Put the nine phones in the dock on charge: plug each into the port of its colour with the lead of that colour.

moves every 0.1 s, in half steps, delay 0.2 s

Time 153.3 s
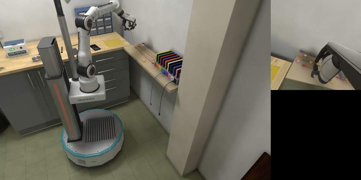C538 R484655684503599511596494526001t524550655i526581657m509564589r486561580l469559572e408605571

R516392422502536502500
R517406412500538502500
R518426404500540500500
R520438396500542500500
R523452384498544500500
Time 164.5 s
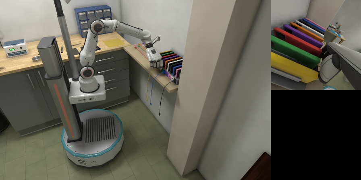C538 R546705579515599504539498408001t523550656i526581657m509564589r485561579l469559572e430609567

R506500503
hold
hold
R500498500
hold
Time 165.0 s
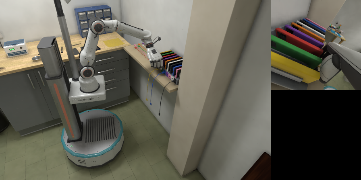C538 R547705579515599504539498408001t525550656i526581657m509564589r485561579l469559572e430609567

hold
hold
R500498500502500498500t503521488i504482489
R498498500502500496500t503523487i504480488
R498500498503500492500t503524487i504479488
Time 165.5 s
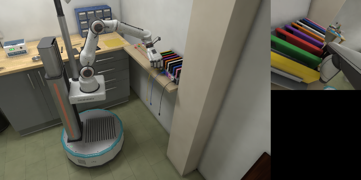C538 R547705579515599504539498408001t525550656i526581657m509564589r485561579l469559572e430609567

R498500498505498492500
R496498498503500492500t505523487
R496498498502500494500
R498498498502500496500i502478486
hold
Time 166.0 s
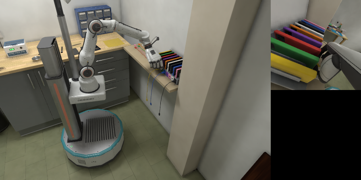C538 R547705579522597507539498408000t524551655i528581658m509564589r485561579l469559572e427608566

hold
hold
hold
hold
hold
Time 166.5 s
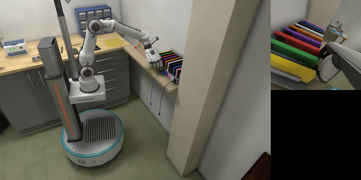C538 R547705579523597508539498408001t524551656i526581658m509564589r485561579l469559572e426607565

hold
hold
hold
R496498496
R492498495
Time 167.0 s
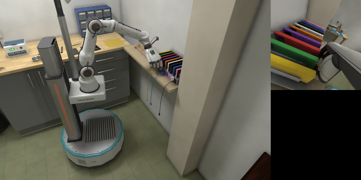C538 R547705579523597508539498408001t524551656i526581658m509564589r485561579l469559572e426608565

R487498493
R483500491
R485500493
R490498495
R494498497500500502500
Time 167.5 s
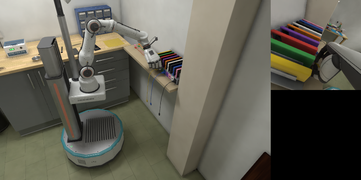C538 R544705578523597508539498408001t524551656i526581658m509564589r485561579l469559572e424607564

hold
hold
hold
hold
hold
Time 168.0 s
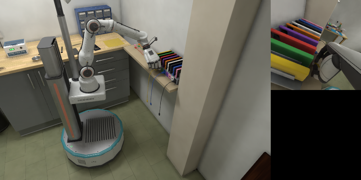C538 R544705578522597508539498408001t524551656i526581658m509564589r485561579l469559572e423607564

hold
hold
hold
hold
hold
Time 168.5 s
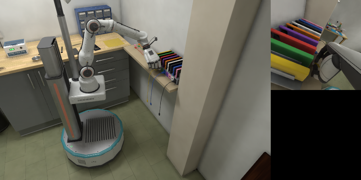C538 R544705578522597508539498408001t524551656i526581658m509564589r485561579l469559572e424607564

hold
hold
R502498500500496500500
R506498503498494500500
R508498503498492502500
R510498505500492502500
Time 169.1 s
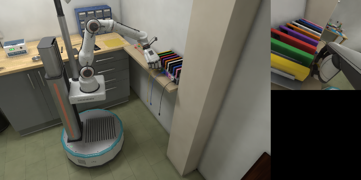C538 R544705578522597508540498409001t524551656i526581658m509564589r485561579l469559572e424607564

R510496503
R508496503500498500500
R506498503
R506500503
R504498502
